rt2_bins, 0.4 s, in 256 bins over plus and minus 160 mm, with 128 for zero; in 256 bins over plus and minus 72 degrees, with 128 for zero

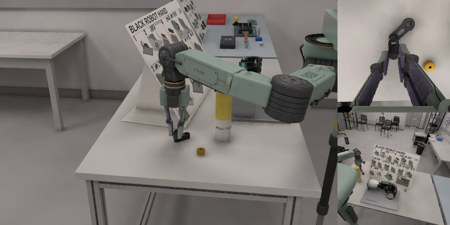R 670 121 54, 0 0 -100, -100 4 0, 17. Base. Camera 512 1155 609, 15 -89 -43, -99 -16 -2

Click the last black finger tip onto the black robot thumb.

0 128 128 112 129 127 127 255 128 128 128
